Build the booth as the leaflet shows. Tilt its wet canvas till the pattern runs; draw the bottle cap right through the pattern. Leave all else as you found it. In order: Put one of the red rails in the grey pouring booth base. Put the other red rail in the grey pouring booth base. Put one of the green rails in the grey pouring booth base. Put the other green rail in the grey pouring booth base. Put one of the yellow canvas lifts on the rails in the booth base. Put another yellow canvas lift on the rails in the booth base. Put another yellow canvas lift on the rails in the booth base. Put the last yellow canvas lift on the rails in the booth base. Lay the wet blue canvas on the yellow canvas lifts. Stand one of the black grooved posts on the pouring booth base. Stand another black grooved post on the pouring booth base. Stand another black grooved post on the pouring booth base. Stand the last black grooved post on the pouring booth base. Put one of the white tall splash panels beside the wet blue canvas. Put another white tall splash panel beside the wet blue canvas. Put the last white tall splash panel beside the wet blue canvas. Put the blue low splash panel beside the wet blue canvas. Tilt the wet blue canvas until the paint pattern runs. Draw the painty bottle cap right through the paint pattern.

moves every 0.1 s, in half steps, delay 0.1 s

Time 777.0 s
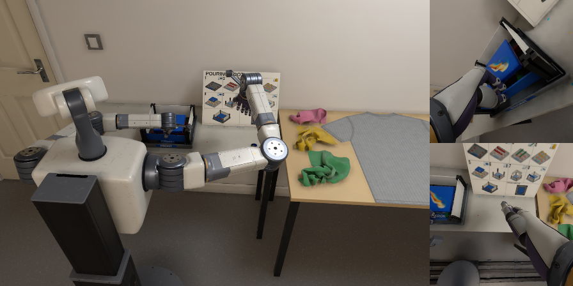C541 R518702527450584480538542582028t555604574i526641601m504653602r482645598l460623585e548681440 L437749551471595510500511401000t514461624i524449626m505447625r490457556l478459551e370695504

L499510501
L499510499
hold
L500500500
hold
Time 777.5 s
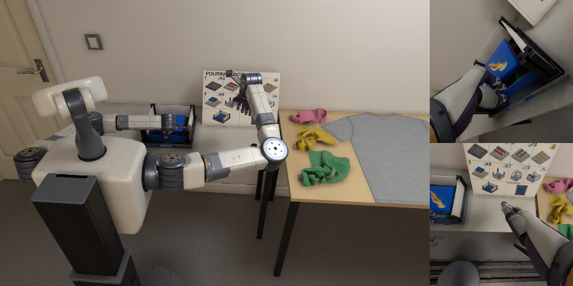C541 R518702527450584480538542583028t555604574i526641600m504653602r482645598l460623585e548681440 L437750551471595510500511401000t514461624i524449626m505447625r490457556l478459551e370696504

hold
hold
hold
hold
L500500500t503484494m500507496
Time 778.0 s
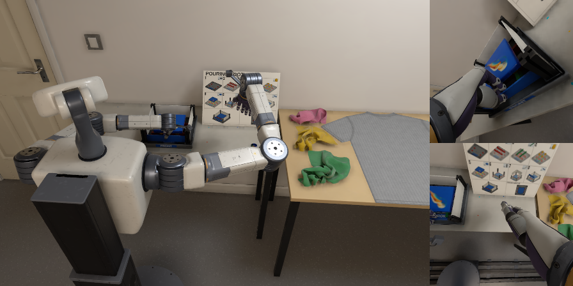C541 R518702527450584480538542582028t555604574i526641600m504653602r482645598l460623585e548681440 L437750551471595510500511401000t514461624i524449626m505447625r490457556l478459551e370696504

Lt501493497i499505498m500503498
L500498500t500501500i500499500m500499500
L500494500t500502500i500497500m500497500
L500478500t500504500i500494501m500495500
L500464500t501506500i501488501m500494500r500501502l500501502
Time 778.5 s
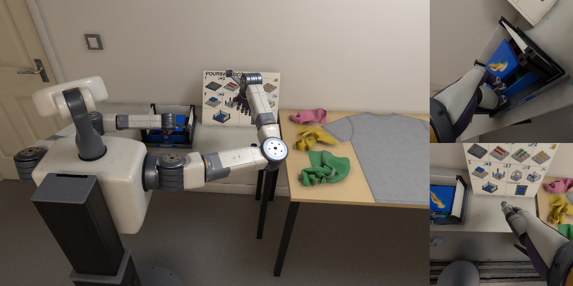C541 R518702527450584480538542582028t555604574i526641600m504653602r482645598l460623585e548681440 L437749551471595510500511401003t514463625i524446626m505444625r490457556l478459551e370696504

L500456500t501504500i500493499m500496500r500502506l500502505
L500458500t501501500i499497499r500501504l500501504
L500472500i499501499m501500500r500503504
Lr500502504l501501503
Lr500501505
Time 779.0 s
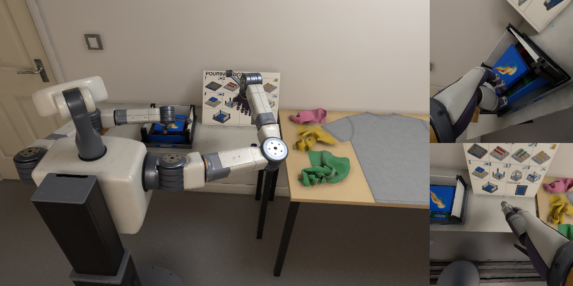C541 R518702527450584480538542582028t555604574i526641600m504653602r482645598l460623585e548681440 L437740551471595510500511401012t515467624i523439625m506440625r490460562l478460555e369691505

Ll501501503
hold
Lt504499500i501496501m500499501
Lt527487496i503474502m500487505r500501505l500500502
Lt545470484i504445493m500456505r498491534l500501513
Lt545454469i503431476m499429491r494449554l493479540
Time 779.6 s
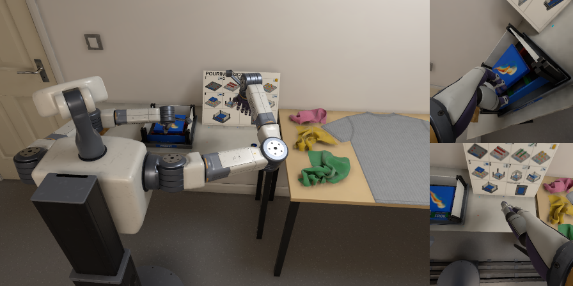C541 R518702527450584480538542582028t555604574i526641600m504653602r482645598l460623585e548681440 L437740551471595510500511401015t523464624i525432627m507437627r490460567l479461559e369691505

Lt521447458i500445471m498425474r492404531l483437538
Lt498456462r494405497l478418511
Lt490475478i499489490r498443476l485442491
Lt491489491i500496496m499494493l497477487
Lt494496499r500495493l502492493
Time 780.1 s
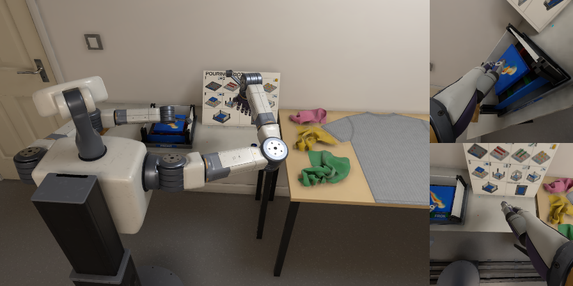C541 R518702527450584480538542582028t555604574i526641600m504653602r482645598l460623585e548681440 L437740551471595510500511401031t562400575i527358599m505349606r482359603l458386594e369691505

R486502509499504501500 L497494506498494493500i500500499m500498497r500497496l502494494
R464506524496512507500 L496486516494482480500
R443510537495518511500 L492478523490472469500
R432512546495520514500i500500499 L490474529487468464500
R428512548495522514500 L490472529487466461500e480496503
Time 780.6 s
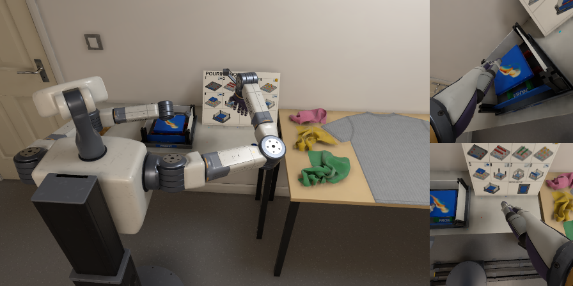C541 R511703532445581482542546579029t555604574i526641600m504653602r482645598l460623585e546682445 L437737553482598504513506401029t556396574i527357597m505347602r482358601l461378586e368692505

R427510546493524516500i500500499 L490474529487466461500
R425510548493524516500i501504495 L491472527487466461500
R425512548495524514500 L490474526487466461500
R424514549495524514500 L491474527487466461500
R425512548493524516500 L490474526489466462500
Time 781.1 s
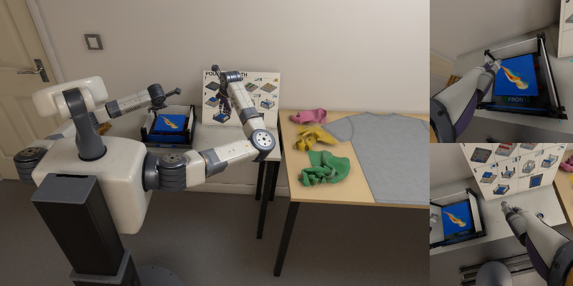C541 R491706545431572491550556566028t555604574i527640602m504653602r482645598l460623585e539686458 L436730560518598491541485410029t556396574i527357597m505347602r482358601l461378585e363693506

R425512548493524516500e463504548 L490474526489466462500
R424512546495524514500i500503496 L490476526487466461500
R425510548495524514500 L492476526487464461500
R425512548493524516500 L491476524487464461500
R427514546493522516500 L491478524487466461500
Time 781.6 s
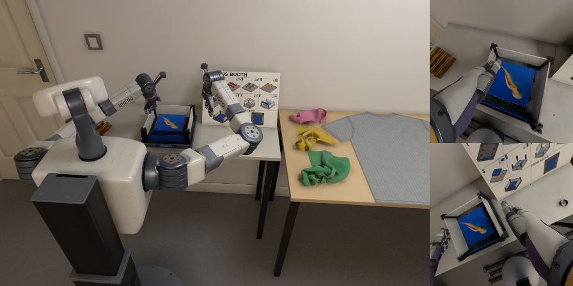C541 R473708557422563502554565553028t555604574i527640601m504653602r482645598l460623585e529688471 L435724566550586491555460426029t556396574i527357597m505347602r482358601l461378585e359696505

R425514545495522514500 L492478523487466461500
R425512545495524514500 L494476521489466462500e483514495
R425512545495524514500 L494476521489466462500e483514495
R432518540495522514500 L494484521489468462500
R442524536495518511500 L495496520490472466500
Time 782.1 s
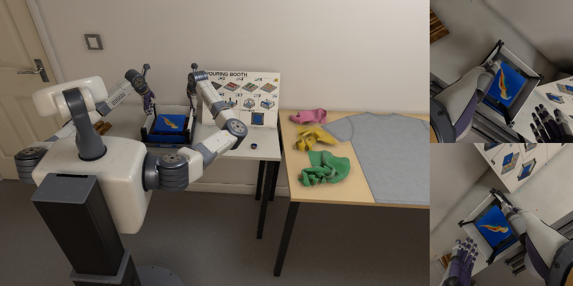C541 R454711569416552515554575538028t555604574i526640601m504653602r482645598l460623585e515691482 L434717573578563503556433451029t556396574i527357597m505347602r482358601l461378585e355699504

R463522525497512509500 L496504513494480478500
R483512512 L500504506497490489500
R499502501500502500500
L501498499
hold
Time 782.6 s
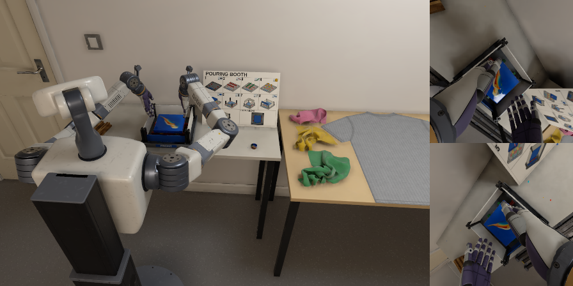C541 R443715576415546523552580530028t555604574i526640601m504653602r482645598l460623585e508693486 L434715577588546514548419465029t556396574i527357597m505347602r482358601l461378585e353704503

hold
hold
R500520500 L500522500
R500540500500502500500 L500542500
R500554500 L500554500
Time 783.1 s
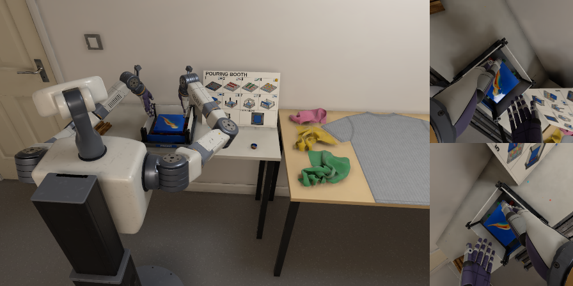C541 R443716576415547523552580530028t555604574i526640601m504653602r482645598l460623585e508694486 L433716577588546514548420465029t556396574i527357597m505347602r482358601l461378585e353705502

R499552501 L499552501
R500554500e503520491 L499554499
R499550499 L499552499
R499544499 L503544500
R497534500 L504532501
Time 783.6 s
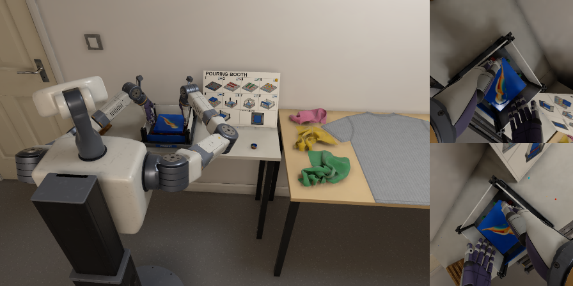C541 R443729576415547524552580529028t555604574i526641601m504653602r482645598l460623585e508700484 L433729577588546514548420465029t556396574i527357597m505347602r482358601l461378585e353712500

R493518502 L508518500
R489506500i500503496 L510508498
R486500500i500503496 L513500498
R486500500i500502496 L514498500500502500500r500498496
R489500500l499500500 Li500501501r500498496
